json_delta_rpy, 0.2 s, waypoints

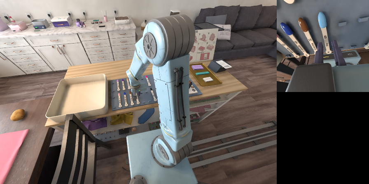R 427 106 51, -1 0 -100, 1 -100 0, 22. Camera 14 169 608, 61 -13 -78, -20 -98 0

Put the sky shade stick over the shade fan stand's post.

{"arm": {"position": {"x": 0.4, "y": -0.8, "z": -3.4}, "rotation": {"roll": 0.1, "pitch": 0.0, "yaw": 0.1}}}
